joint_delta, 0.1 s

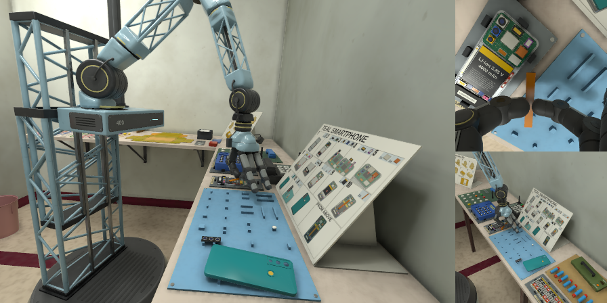R joints -20 39 -19 122 29 22 19, 604 39 48, 2 -2 -100, 76 -65 3, 2, tips 0 -14 158, 30 113 167, 0 11 160, -30 114 166. Torso joints 531. Camera 740 -684 314, -25 94 -22, 96 27 6

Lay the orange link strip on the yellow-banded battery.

R422505457516565505657498t500502499i500506495m500497499r500505496
